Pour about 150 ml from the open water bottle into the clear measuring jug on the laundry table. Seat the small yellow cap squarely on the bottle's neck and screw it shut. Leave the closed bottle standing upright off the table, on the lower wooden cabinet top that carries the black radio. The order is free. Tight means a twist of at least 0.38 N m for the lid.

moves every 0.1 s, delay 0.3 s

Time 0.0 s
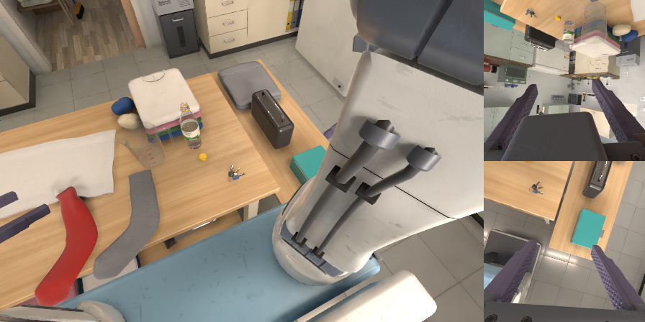C557 R551594336485594532579492561080e518499267 L404601296539546580408517535080e409505243

hold
L501502502499502501500
L504505506498504504500
L509512514496510508500
L514520522494516514500
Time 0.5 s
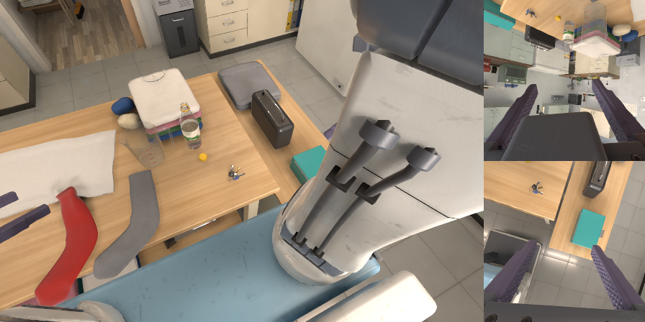C557 R551594336485594532579492561080e518499267 L404601296539546580408517535080e409505243

L519529531493524520500
L524536539492529525500
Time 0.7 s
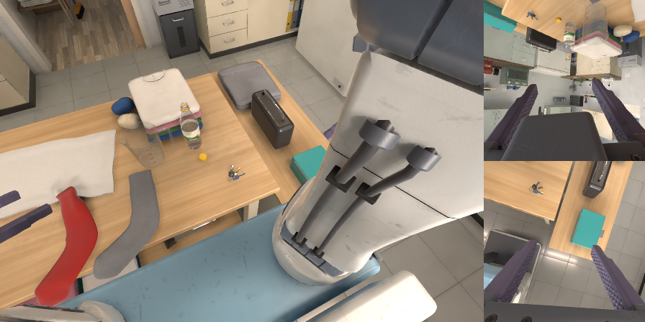C557 R551594336485594532579492561080e518499267 L404602297540548578409515537080e409505244

L528541544492532529500
L530544547492533531500
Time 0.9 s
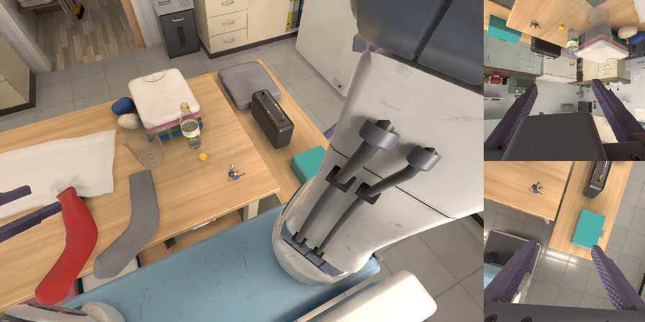C557 R551594336485594532579492561080e518499267 L407605301543554573411510545080e410505247

L530545548494534533500
L530546549495534534500
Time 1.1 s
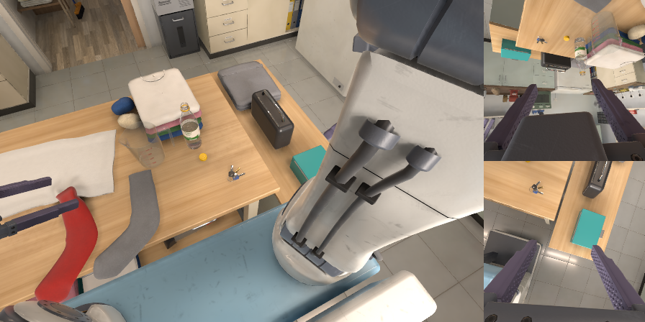C557 R551594336485594532579492561080e518499267 L410612307546563562420500559080e411506253

L530546550497534535500
L531546551498533535500
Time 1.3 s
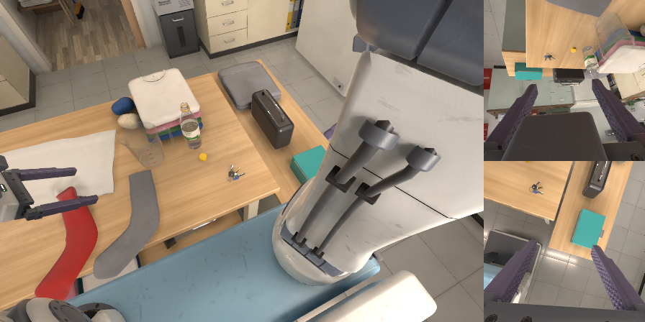C557 R551594336485594532579492561080e518499267 L415619315545573551433491573080e413506261

L531546552500533536500
L531546553501532536500
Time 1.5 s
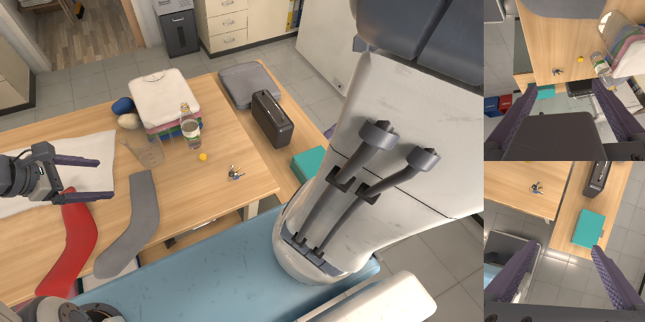C557 R551594336485594532579492561080e518499267 L420626323539583540451482585080e416508269

L531544554503532536500
L531543554505531537500
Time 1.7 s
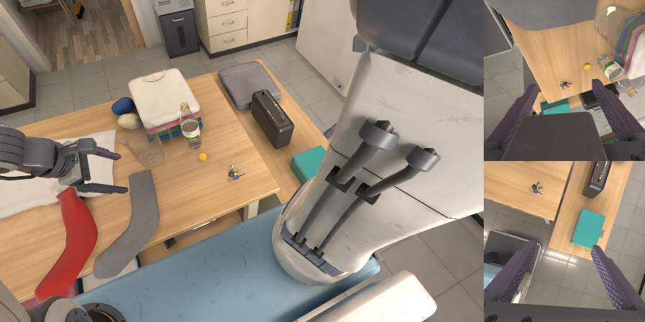C557 R551594336485594532579492561080e518499267 L425634331530590533471476593080e421510278

L531541555507531537500
L533539556508530537500
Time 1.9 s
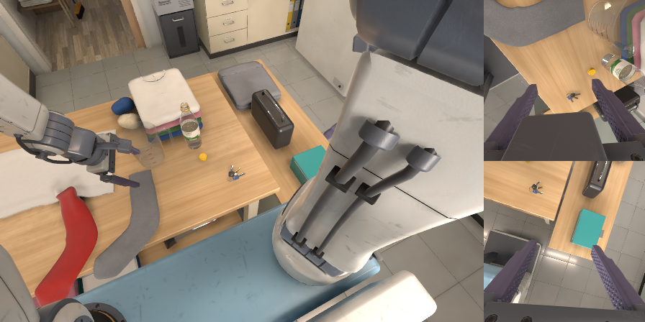C557 R551594336485594532579492561080e518499267 L430641339517594529494472596080e427514287

L533537557510530537500
L534535557511529537500
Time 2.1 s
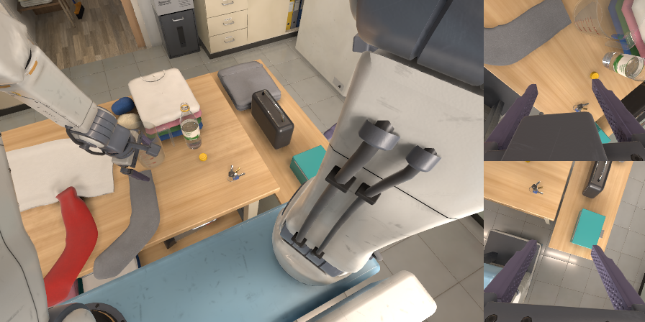C557 R551594336485594532579492561080e518499267 L435649348503596529517471594080e435520296

L535534556513528537500
L535533554514528537500
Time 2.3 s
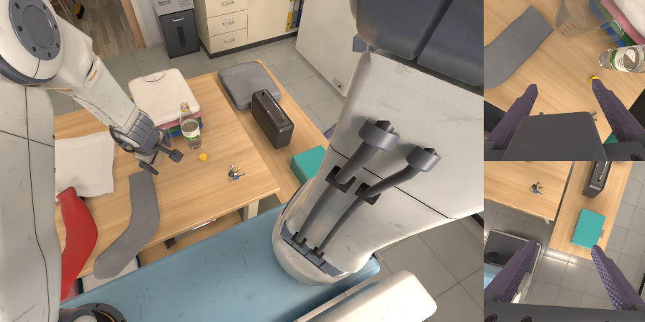C557 R551594336485594532579492561080e518499267 L440655356489593534538472588080e444526303

L534531549515526535500
L532527542515524531500
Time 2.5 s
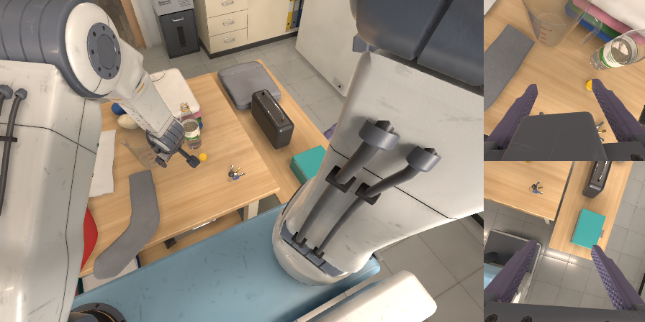C557 R551594336485594532579492561080e518499267 L445661365476588542557477579080e453535309

L526521532513520524500
L519515522510515517500
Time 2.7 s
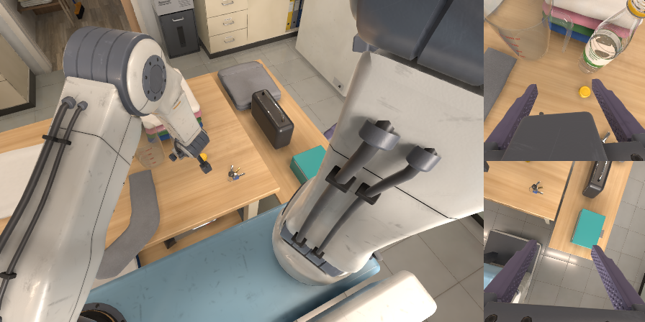C557 R551594336485594532579492561080e518499267 L451666374467578553572485567080e462545313

L511509513507510511500
L506505506
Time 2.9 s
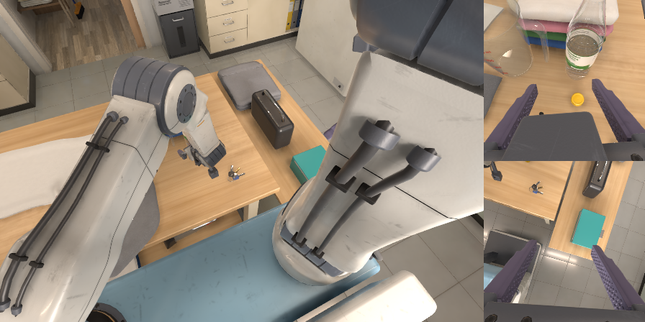C557 R551594336485594532579492561080e518499267 L456670381462567563582493556080e470557315

hold
hold
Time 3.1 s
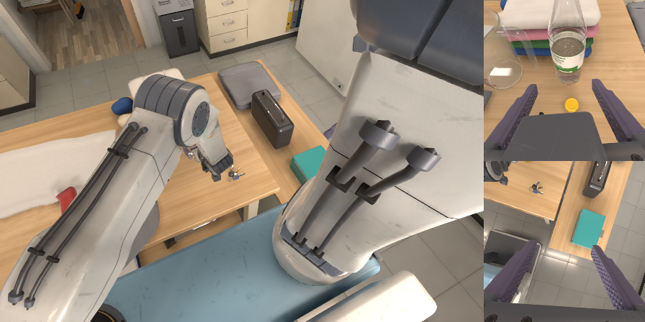C557 R551594336485594532579492561080e518499267 L459673384462560570587498549080e473564316

hold
L499500501
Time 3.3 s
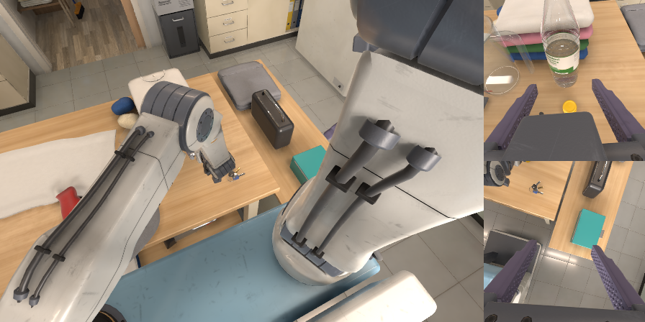C557 R551594336485594532579492561080e518499267 L460674385462558572588500547080e475567316

L497502504
L494504509
L490507518
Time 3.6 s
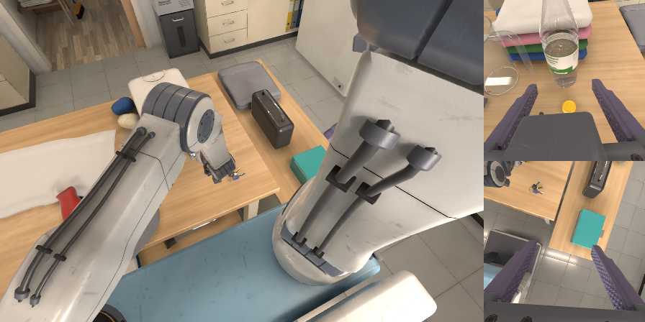C557 R551594336485594532579492561080e518499267 L460674385462557573589500546080e475568316

L486510526
L482512532
